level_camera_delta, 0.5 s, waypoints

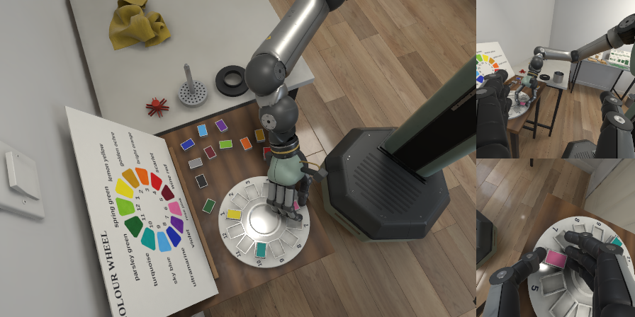R 131 707 164, 23 76 -60, -69 -31 -66, 26, tips 0 -22 145, 23 21 146, 0 21 146, -23 23 147. L 384 421 10, -54 7 84, 83 -10 54, 126, tips 0 76 145, 23 -74 147, 0 -74 147, -23 -74 147. Camera 748, 0 93 37, 100 0 0

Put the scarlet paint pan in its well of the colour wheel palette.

R495478515497503501503t500498500i500502500m500502500r500500500 L500500500500500500500
